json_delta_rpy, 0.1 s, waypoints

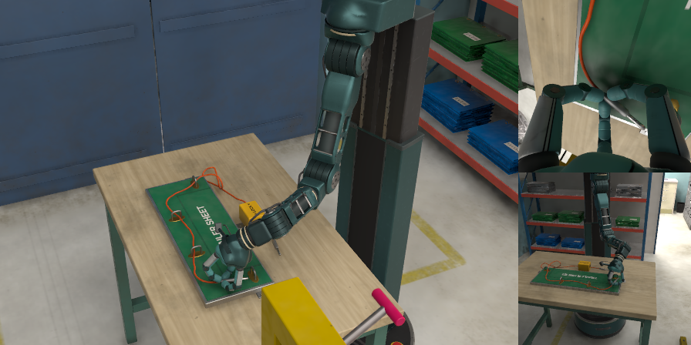R 563 16 848, 26 -22 -94, -73 60 -34, 8, tips 0 -10 135, 12 7 136, -11 6 136. Base. Camera 1452 1102 2148, -57 -60 -56, -73 69 0

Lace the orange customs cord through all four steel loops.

{"arm": {"position": {"x": -9.4, "y": -11.4, "z": -0.2}, "rotation": {"roll": 0.1, "pitch": 0.0, "yaw": 7.5}, "grip": 0.00, "thumb": {"thumb_x": 0.0, "thumb_y": 5.8, "thumb_z": -4.4}, "index": {"index_x": -10.3, "index_y": -5.6, "index_z": -8.6}, "middle": {"middle_x": 11.9, "middle_y": -6.9, "middle_z": -8.9}}}
